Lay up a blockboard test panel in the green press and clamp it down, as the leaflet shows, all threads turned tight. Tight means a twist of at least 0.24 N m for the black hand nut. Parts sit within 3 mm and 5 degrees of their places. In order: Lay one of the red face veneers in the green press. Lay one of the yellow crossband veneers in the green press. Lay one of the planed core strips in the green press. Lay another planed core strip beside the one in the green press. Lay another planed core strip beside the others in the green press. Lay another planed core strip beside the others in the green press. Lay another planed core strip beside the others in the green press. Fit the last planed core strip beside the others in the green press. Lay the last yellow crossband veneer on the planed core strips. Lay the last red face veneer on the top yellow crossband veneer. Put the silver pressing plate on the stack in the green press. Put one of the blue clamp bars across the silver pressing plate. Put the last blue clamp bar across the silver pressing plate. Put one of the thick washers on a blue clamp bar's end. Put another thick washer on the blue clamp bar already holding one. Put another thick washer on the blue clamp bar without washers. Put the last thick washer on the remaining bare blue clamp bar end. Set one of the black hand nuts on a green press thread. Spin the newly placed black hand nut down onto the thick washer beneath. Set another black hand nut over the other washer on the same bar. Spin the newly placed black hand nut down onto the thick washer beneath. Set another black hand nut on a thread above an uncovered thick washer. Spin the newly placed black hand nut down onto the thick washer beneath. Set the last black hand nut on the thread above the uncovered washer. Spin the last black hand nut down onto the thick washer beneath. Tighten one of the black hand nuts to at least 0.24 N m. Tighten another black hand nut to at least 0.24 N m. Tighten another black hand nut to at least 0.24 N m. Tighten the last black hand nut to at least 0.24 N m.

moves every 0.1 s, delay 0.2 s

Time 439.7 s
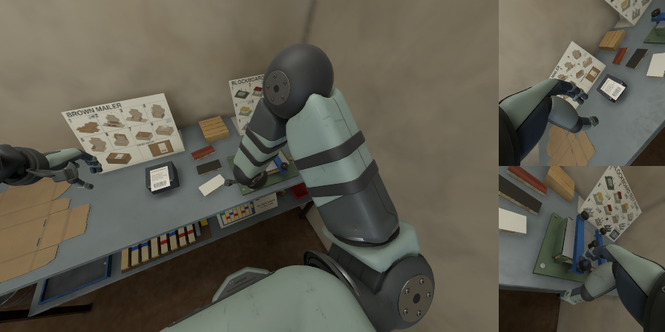C553 R504640335499600499509501600065t513501604i520578606m505578605r492534556e518526303 L403586304500600500523500403036t512485604i520437605m506437605r492466555e395523213 E477553

R505496506499467501500t500504500i500499500m500498500
R505498506500467500500t500506500i500495500m500494500
R505499506500467500500t500506500i500492500m500495500
R505500505500467500500t500506500i500495500m500495500
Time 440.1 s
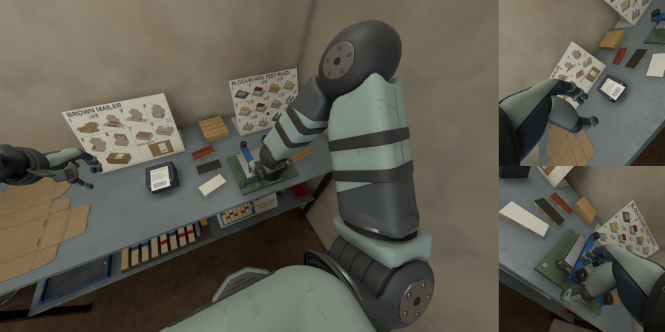C553 R505636337499600498465501594064t513501604i520578606m505577605r492534556e540522308 L403586304500600500523500403036t512485604i520437605m506437605r492466555e395523213 E477553

R504500505501467501500t500505500i500496500m500495500
R504500506501467500500t500502500i500500499m500499500
R504501506500467500500t500507500i500496500m500497500r500500499
R504502505500468500500t500502500i500499500r500499500
